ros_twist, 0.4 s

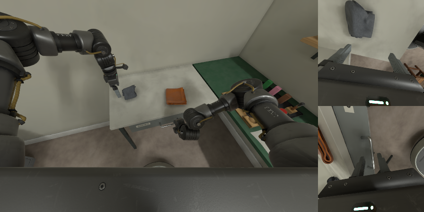R 427 -114 761, 56 16 -81, -75 -32 -58, 36. L 601 262 929, 0 0 -100, -95 -30 0, 110. Base. Head 0 55. Camera 123 1 1422, 57 0 -82, 0 -100 0

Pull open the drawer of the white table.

right_twist: {linear: {x: 0.073, y: 0.029, z: -0.111}, angular: {x: 0.13, y: -0.06, z: -0.16}}
right_gripper: {position: 0.036}
left_twist: {linear: {x: 0.108, y: -0.078, z: -0.017}, angular: {x: 0.00, y: 0.00, z: 0.10}}
left_gripper: {position: 0.110}
cmd_vel: {linear: {x: 0.000, y: 0.000}, angular: {z: 0.000}}
head: {pan: 0.00, tilt: 0.00}
